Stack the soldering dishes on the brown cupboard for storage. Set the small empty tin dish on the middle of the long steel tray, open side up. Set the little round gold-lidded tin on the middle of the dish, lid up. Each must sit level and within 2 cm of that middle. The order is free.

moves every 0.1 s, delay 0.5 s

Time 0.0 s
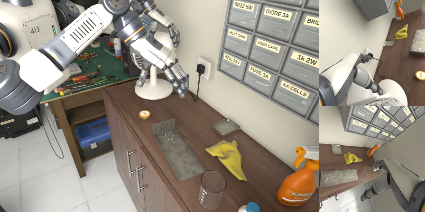C536 R497573370500600500596500472096t515488623i521606624m504606625r487607622l472604602e427552336 L501579474501600500404500527096t515512623i521394624m504394625r487393622l472396602e446576520

hold
R500498500 L500498500
R500493500e500493500 L500493500e500493500
R500486500e500486500 L500487500e499486500
R500480500e500480500 L500481500e499480500
R500477500e500477500 L500476500e501477500
R500474500e501475501 L500473500e503476499
R500475500e501477501 L500475500e503477499
R500479500e500480500 L500479500e501480500
R500482500e500482500 L500482500e499482500
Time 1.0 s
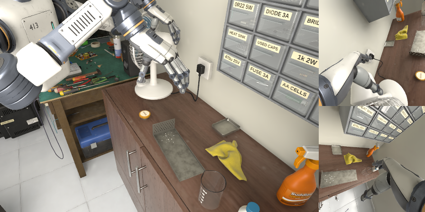C536 R497567370500600500596500472096t515488623i521606624m504606625r487607622l472604602e427547336 L501574474501600500404500527096t515512623i521394624m504394625r487393622l472396602e446571520

R500480500e500480500 L500480500e500480500
R500480500e500480500 L500480500e500480500
R500481500e500481500 L500481500e500481500
R500481500e500481500 L500481500e499481500
R500479500e500479500 L500479500e500478500
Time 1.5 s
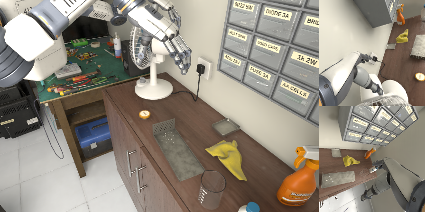C536 R497555370500600500596500471096t515488623i521606624m504606625r487607622l472604602e427535336 L501561474500600500404500527096t515512623i521394624m504394625r487393622l472396602e447559520

R500480500e500479500 L500479500e500479500
R500480500e500479500 L500480500e500479500
R500482500e499480499 L500481500e499480500
R500486500e499483499 L500486500e496482501
R500492500e499489499 L500492500e497489501
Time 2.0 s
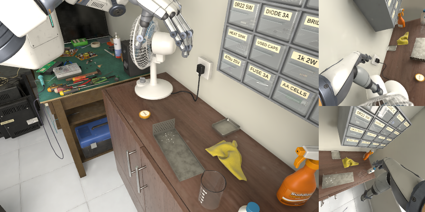C536 R497544370500600500596500472096t515488623i521606624m504606625r487607622l472604602e427524336 L501550474501600500404500527096t515512623i521394624m504394625r487393622l472396602e447548520

Re500497500
hold
hold
hold
hold
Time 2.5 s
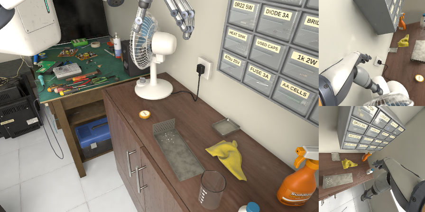C536 R497536370500600500596500472096t515488623i521606624m504606625r487607622l472604602e427514336 L501542474501600500404501527096t515512623i521394624m504394625r487393622l472396602e446539520

L501501499
L502507494
L503516485501501499500e503513489
L504526475502502498500e503522482
L503534465502503497500e502528476
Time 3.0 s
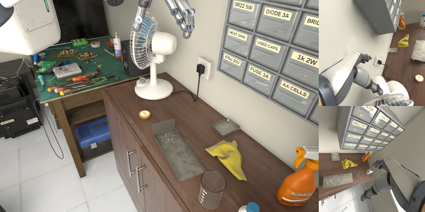C536 R497536370500600500596500471096t515488623i521606624m504606625r487607622l472604602e427515336 L501542474501600500404500527096t515512623i521394624m504394625r487393622l472396602e446539520

L500537456501503495500e500533471
L495533452499503494500e497534468
L491527452498504494500e494531467
L489520456498504494500e492526470
L489513464498503494500e491520475
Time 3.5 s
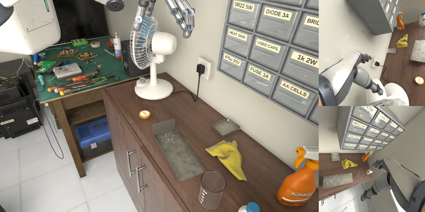C536 R498536370500600500596500472096t515488623i521606624m504606625r487607622l472604602e427514336 L502553464503600502404502529096t515512623i521394624m504394625r487393622l472396602e447547513

L491507475497502496500e493514482
L495503487498501498500
L499501496
R500499500
hold
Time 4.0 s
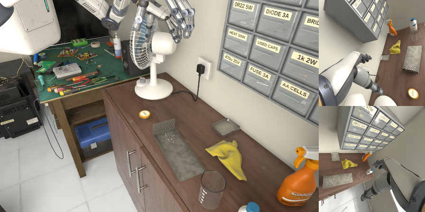C536 R498536370500600500596500472096t515488623i521606624m504606625r487607622l472604602e427514336 L499566440514599499407513535096t515512623i521394624m504394625r487393622l472396602e444563497

hold
Le498503495
Le493510486
L500499500e490514478
Le488514474
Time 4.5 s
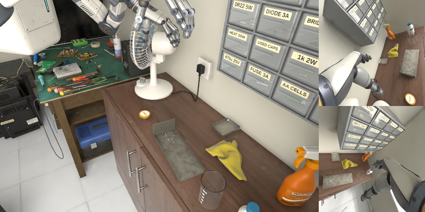C536 R497535370500600500596500472096t515488623i521606624m504606625r487607622l472604602e427515336 L497567437516599498408516536096t515512623i521394624m504394625r487393622l472396602e443565495

Le488513473
Le488511472
Le491508478
hold
hold
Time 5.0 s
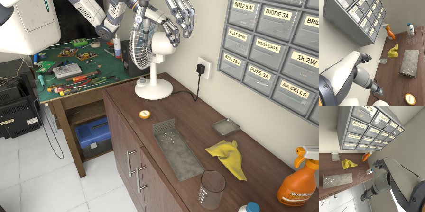C536 R497535370500600500596500472096t515488623i521606624m504606625r487607622l472604602e427514336 L497567437516599497408515536096t515512623i521394624m504394625r487393622l472396602e439570487

hold
R500501500 L500501500
R500504500e500504500 L500504500e499504499
R500509500e500509500 L500509500e500510498
R500514500e500514500 L500514500e501515499
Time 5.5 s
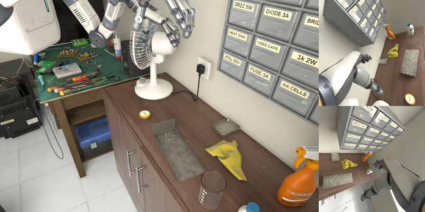C536 R497535370500600500596500471096t515488623i521606624m504606625r487607622l472604602e427514336 L497567437515599497408515536096t515512623i521394624m504394625r487393622l472396602e435573478

R500518500e500518500 L500518500e501518500
R500522500e500521500 L500522500e499521500
R500526500e499524499 L500526500e497523501
R500527500e499525499 L500527500e496523502
R500523500e500522500 L500523500e498521501
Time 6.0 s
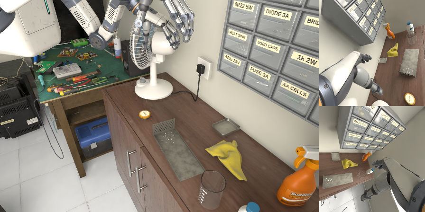C536 R497539370500600500596500472096t515488623i521606624m504606625r487607622l472604602e427518336 L497571437515599498408515536096t515512623i521394624m504394625r487393622l472396602e435577478

R500519500e500520500 L500519500e501520499
R500519500e500520500 L500519500e501521499
R500520500e500520500 L500520500e500520500
R500520500e500520500 L500520500e500520500
R500521500e500521500 L500521500e500521500
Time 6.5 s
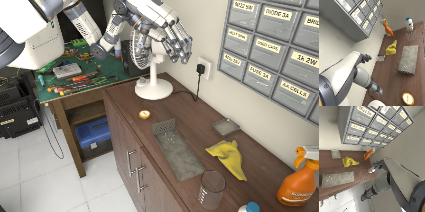C536 R497552370500600500596500471096t515488623i521606624m504606625r487607622l472604602e426530335 L497584437516599498408515536096t515512623i521394624m504394625r487393622l472396602e433589478

R500520500e500521500 L500520500e501521500
R500521500e500521500 L500521500e500521500
R500520501e500520500 L500520500e501520500
R500520500e500520500 L500520500e500520500
R500521500e500521500 L500521500e500521500
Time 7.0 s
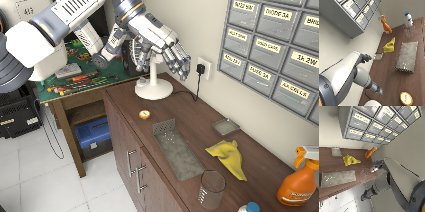C536 R497563369500600500596500472096t515488623i521606624m504606625r487607622l472604602e426541335 L497595437515599498408515536096t515512623i521394624m504394625r487393622l472396602e434600478

R500522500e500522500 L500521500e500521500
R500521500e500521500 L500520500e500521500
R500521500e500521500 L500521500e500521500
R500520500e500521500 L500521500e500521500
R500521500e500521500 L500521500e500521500
